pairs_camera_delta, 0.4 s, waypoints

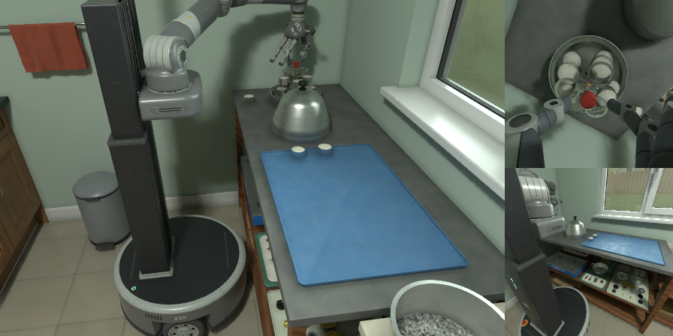R 208 -521 1773, 2 85 53, -78 34 -52, 59, tips 0 -41 176, 30 122 159, 0 41 178, -30 125 157. Base. Camera 1508, -2 -84 -54

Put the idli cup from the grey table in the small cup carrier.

position x=-55 y=-23 z=-9 rotation rx=-3.0 ry=-12.0 rz=-11.8 grip=+15 thumb thumb_x=+0 thumb_y=-8 thumb_z=+0 index index_x=+0 index_y=+3 index_z=-3 middle middle_x=+0 middle_y=+7 middle_z=+0 ring ring_x=+0 ring_y=+0 ring_z=+0 | base forward=+0 left=+0 turn_left=+0.0
